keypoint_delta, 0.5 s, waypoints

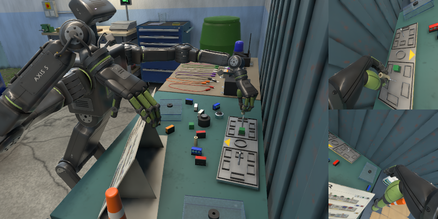R -89 284 495, 0 100 0, 95 0 -31, 96, tips 15 -12 123, 21 106 124, 4 106 125, -13 107 122, -28 104 102. L 352 534 956, 0 100 -1, -36 1 93, 8, tips 14 -35 124, 24 -56 125, 6 -59 125, -10 -43 56, -22 -42 51. Base. Camera 660, -2 48 88, 100 5 0

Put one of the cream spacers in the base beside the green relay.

R500500500500500500500500500 L502510501505500489500500504t500490497i499505498m500506497r500501500l501501501 B500500500
